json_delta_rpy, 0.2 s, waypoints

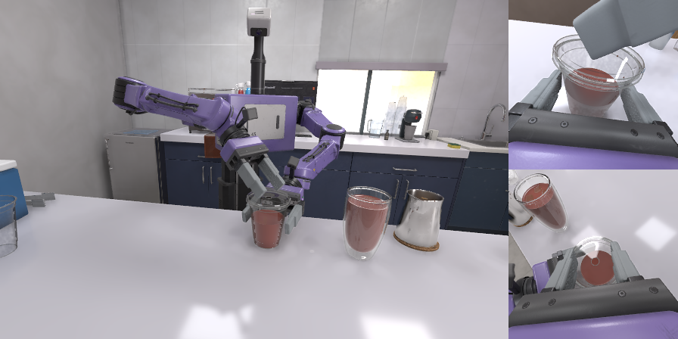R 624 -274 1075, 72 26 -64, 34 -94 0, 53. L 623 -275 995, 56 -80 -21, -82 -57 0, 94. Camera 1051 -540 1259, -85 45 -28, 46 89 3

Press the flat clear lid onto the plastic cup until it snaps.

{"right": {"position": {"x": 0.0, "y": 0.1, "z": 0.2}}, "left": {"position": {"x": 1.6, "y": -2.0, "z": -0.2}, "rotation": {"roll": 0.0, "pitch": 0.0, "yaw": 0.1}}}
